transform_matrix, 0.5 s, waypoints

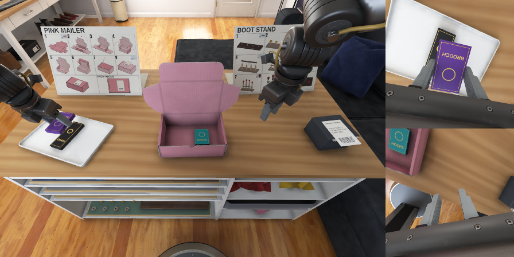R 507 -229 201, 9 0 -100, 59 -81 5, 35. L 554 474 108, 24 -3 -97, -15 -99 0, 53. Base. Head 0 50. Camera 127 0 582, 64 0 -77, 0 -100 0
right matrix: 0.805 0.587 0.086 0.507 0.589 -0.808 -0.001 -0.229 0.069 0.052 -0.996 0.201; gripper: 0.035
left matrix: 0.959 -0.151 0.241 0.554 -0.148 -0.989 -0.032 0.474 0.243 -0.005 -0.970 0.108; gripper: 0.053
base: 0.000 0.000 0.000
head: -0.001 0.874

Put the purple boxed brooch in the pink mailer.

right matrix: 0.805 0.587 0.087 0.507 0.589 -0.808 -0.001 -0.229 0.070 0.052 -0.996 0.201
left matrix: 0.971 -0.017 0.237 0.533 -0.015 -1.000 -0.010 0.282 0.237 0.006 -0.972 0.122; gripper: 0.051
